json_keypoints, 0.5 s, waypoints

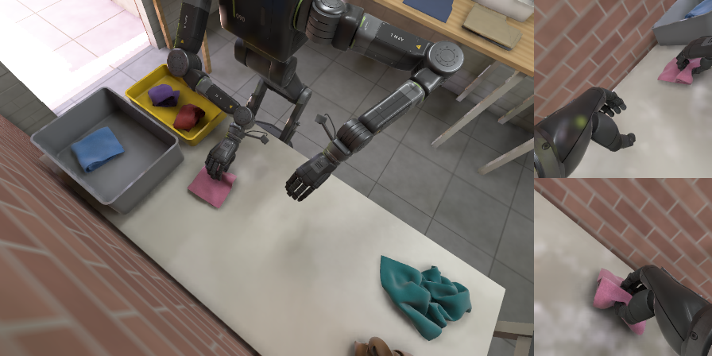R 440 161 30, 47 5 -88, 88 9 47, 17, tips 16 33 122, 21 64 124, 4 67 124, -13 65 122, -27 67 109. L 364 422 172, 19 -6 -98, -94 29 -20, 50, tips 15 -15 124, 21 -79 125, 4 -80 126, -13 -79 121, -27 -82 109. Base. Camera 706 493 892, -38 -20 -90, -60 80 7
{"right": {"points": [383.7, 154.8, 135.7, 424.0, 158.9, 21.2, 456.8, 162.3, 39.0], "thumb": [15.9, 33.0, 122.3], "index": [20.8, 64.2, 124.5], "middle": [3.7, 66.6, 124.2], "ring": [-12.6, 64.9, 121.6], "little": [-27.5, 67.1, 109.5]}, "left": {"points": [341.2, 429.0, 289.6, 331.4, 431.7, 165.1, 396.6, 411.7, 179.0], "thumb": [14.8, -14.9, 124.4], "index": [21.3, -79.2, 125.3], "middle": [4.2, -79.6, 125.6], "ring": [-12.8, -79.5, 121.5], "little": [-27.4, -81.8, 109.4]}, "base": [0.0, 0.0, 0.000]}

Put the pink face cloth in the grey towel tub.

{"right": {"points": [386.5, 155.3, 135.2, 434.4, 160.2, 24.9, 451.9, 162.0, 34.3], "thumb": [19.0, 63.2, 110.0], "index": [20.1, 46.0, 119.1], "middle": [4.3, 55.4, 121.7], "ring": [-12.6, 59.0, 121.6], "little": [-27.5, 60.5, 109.5]}, "left": {"points": [341.2, 429.1, 289.6, 331.3, 431.8, 165.0, 396.7, 411.7, 179.0], "thumb": [14.8, -15.0, 124.4], "index": [21.3, -78.6, 125.3], "middle": [4.2, -79.7, 125.6], "ring": [-12.7, -78.9, 121.5], "little": [-27.5, -81.1, 109.4]}, "base": [0.0, 0.2, 0.000]}
